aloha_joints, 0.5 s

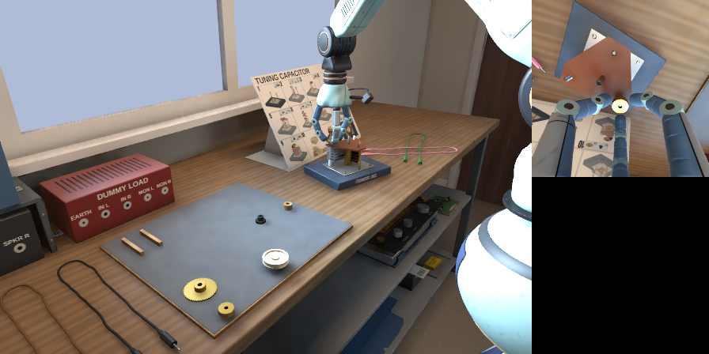R joints 20 36 92 3 45 -97, 497 -187 916, 0 0 -100, 26 96 0, 32, tips 0 -24 146, 21 12 146, -21 12 147. Torso joints 286. Base. Camera -57 641 1234, 64 -65 -40, -72 -69 -3
[0.350, 0.622, 1.613, 0.054, 0.792, -1.690, 0.22, 0.000, -0.024, 0.146, 0.021, 0.012, 0.146, -0.021, 0.012, 0.147, 0.286, 0.000, 0.000, 0.000]

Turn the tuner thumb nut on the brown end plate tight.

[0.349, 0.630, 1.614, 0.053, 0.785, -2.793, 0.23, 0.000, -0.024, 0.146, 0.020, 0.012, 0.146, -0.021, 0.012, 0.147, 0.286, 0.000, 0.000, 0.000]
